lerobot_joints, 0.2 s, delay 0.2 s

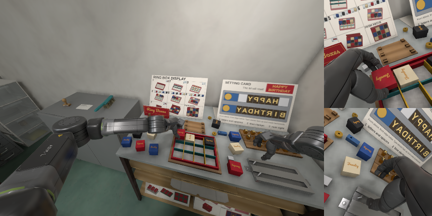R joints 99 70 -101 111 -120 59 -126, 509 -330 93, 0 0 -100, 100 -4 0, 56, tips 15 12 124, 24 82 126, 6 83 125, -10 40 67, -21 39 60. L joints 81 38 -89 106 37 -53 91, 553 45 70, 12 -41 -90, -99 -2 -13, 43, tips 15 -16 125, 24 -75 125, 7 -75 125, -10 -43 56, -22 -42 51. Torso joints 257. Base. Head 15 31. Camera 116 22 543, 79 22 -58, 26 -97 -2
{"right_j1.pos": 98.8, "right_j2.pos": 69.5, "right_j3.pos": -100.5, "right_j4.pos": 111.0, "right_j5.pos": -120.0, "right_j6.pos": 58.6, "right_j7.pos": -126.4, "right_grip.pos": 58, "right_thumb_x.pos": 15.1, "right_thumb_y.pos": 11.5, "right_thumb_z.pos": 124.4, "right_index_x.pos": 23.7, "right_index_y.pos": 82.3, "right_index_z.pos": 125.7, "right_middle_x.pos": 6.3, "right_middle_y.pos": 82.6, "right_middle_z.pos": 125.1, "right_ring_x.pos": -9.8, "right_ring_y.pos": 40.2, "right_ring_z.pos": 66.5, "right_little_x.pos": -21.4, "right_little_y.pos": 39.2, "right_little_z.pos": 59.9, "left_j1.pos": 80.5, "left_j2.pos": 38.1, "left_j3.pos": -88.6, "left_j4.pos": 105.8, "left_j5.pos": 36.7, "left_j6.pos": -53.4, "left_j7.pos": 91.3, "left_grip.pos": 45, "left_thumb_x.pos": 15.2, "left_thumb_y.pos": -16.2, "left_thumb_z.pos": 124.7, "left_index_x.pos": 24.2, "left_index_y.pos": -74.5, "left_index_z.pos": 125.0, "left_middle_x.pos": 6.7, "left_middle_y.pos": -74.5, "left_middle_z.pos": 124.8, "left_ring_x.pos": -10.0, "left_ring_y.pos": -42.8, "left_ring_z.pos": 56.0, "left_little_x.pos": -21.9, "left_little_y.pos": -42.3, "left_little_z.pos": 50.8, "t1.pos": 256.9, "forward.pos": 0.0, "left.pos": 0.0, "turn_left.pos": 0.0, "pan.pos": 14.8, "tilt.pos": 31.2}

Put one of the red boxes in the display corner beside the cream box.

{"right_j1.pos": 98.7, "right_j2.pos": 69.5, "right_j3.pos": -100.6, "right_j4.pos": 110.8, "right_j5.pos": -120.1, "right_j6.pos": 58.5, "right_j7.pos": -126.4, "right_grip.pos": 58, "right_thumb_x.pos": 15.3, "right_thumb_y.pos": 11.2, "right_thumb_z.pos": 124.4, "right_index_x.pos": 23.6, "right_index_y.pos": 82.5, "right_index_z.pos": 125.7, "right_middle_x.pos": 6.3, "right_middle_y.pos": 82.3, "right_middle_z.pos": 124.4, "right_ring_x.pos": -9.8, "right_ring_y.pos": 40.2, "right_ring_z.pos": 66.6, "right_little_x.pos": -21.2, "right_little_y.pos": 39.2, "right_little_z.pos": 60.0, "left_j1.pos": 83.2, "left_j2.pos": 35.6, "left_j3.pos": -91.4, "left_j4.pos": 102.5, "left_j5.pos": 42.5, "left_j6.pos": -55.4, "left_j7.pos": 88.3, "left_grip.pos": 30, "left_thumb_x.pos": 16.0, "left_thumb_y.pos": -25.3, "left_thumb_z.pos": 123.6, "left_index_x.pos": 23.4, "left_index_y.pos": -70.0, "left_index_z.pos": 124.7, "left_middle_x.pos": 6.5, "left_middle_y.pos": -69.0, "left_middle_z.pos": 123.3, "left_ring_x.pos": -10.5, "left_ring_y.pos": -42.3, "left_ring_z.pos": 56.6, "left_little_x.pos": -21.5, "left_little_y.pos": -42.3, "left_little_z.pos": 50.6, "t1.pos": 257.5, "forward.pos": 0.1, "left.pos": -0.1, "turn_left.pos": 0.0, "pan.pos": 14.8, "tilt.pos": 31.2}
